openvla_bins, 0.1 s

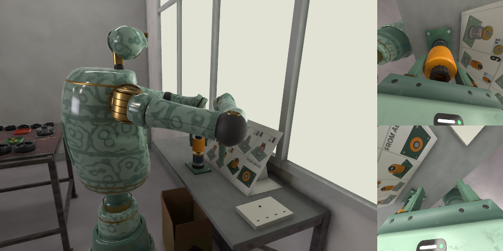R 139 120 927, 0 96 27, -22 26 -94, 80. L 50 92 1147, -1 96 27, 100 -1 7, 64. Base. Camera 1404, 1 -96 -28

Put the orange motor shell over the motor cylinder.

128 128 128 128 128 128 186 128 131 129 128 116 125 124 128 128 128
